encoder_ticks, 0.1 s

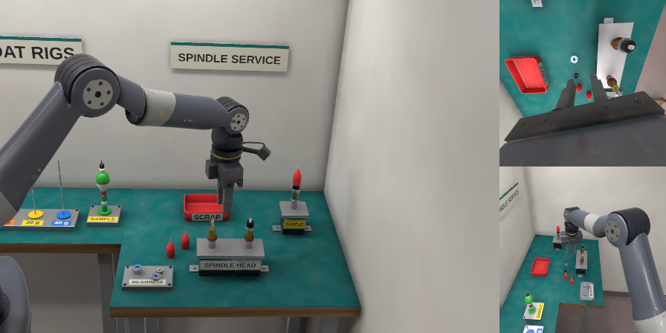R joints -14 53 54 0 74 16, 630 138 139, -1 0 -100, -5 -100 0, 31. Torso joints 490. Base. Camera 186 -1042 921, 34 81 -48, 93 -36 6
1894,2651,2658,2049,2887,2231,31,490,0,0,2048

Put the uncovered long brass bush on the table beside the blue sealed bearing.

1924,2575,2740,2049,2882,2202,26,490,0,0,2048
